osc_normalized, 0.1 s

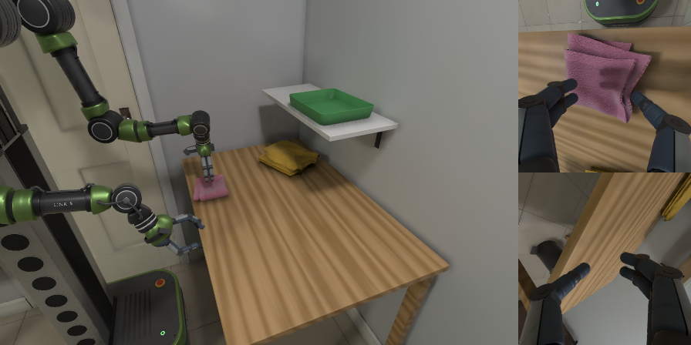R 371 -237 855, 82 9 -57, 40 62 68, 42, tips 0 -30 145, 12 30 146, -12 29 146. L 474 116 845, -2 -31 -95, 7 95 -31, 76, tips 0 47 145, 12 -46 147, -12 -46 147. Base. Camera 367 -887 1457, 27 81 -52, 94 -33 -3

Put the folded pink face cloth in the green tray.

[-0.003, 0.077, -0.005, 0.014, -0.013, 0.004, 0.27, 0.000, 0.000, 0.000, 0.000, 0.000, 0.000, 0.000, 0.000, 0.000, 0.006, 0.013, 0.005, 0.017, -0.002, 0.000, -0.21, 0.000, 0.000, 0.000, 0.000, 0.000, 0.000, 0.000, 0.000, 0.000, 0.000, 0.000, 0.000]
